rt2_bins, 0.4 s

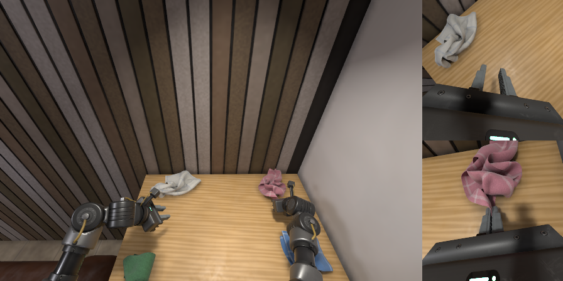R 649 -315 839, 64 5 -77, 12 -99 3, 2. L 533 183 939, 49 -39 -78, -79 -57 -21, 28. Base. Head 0 38. Camera 136 0 1610, 79 0 -62, 0 -100 0

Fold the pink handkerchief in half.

0 128 128 128 128 128 128 255 128 128 128 128 128 128 189 128 128 128 128 128
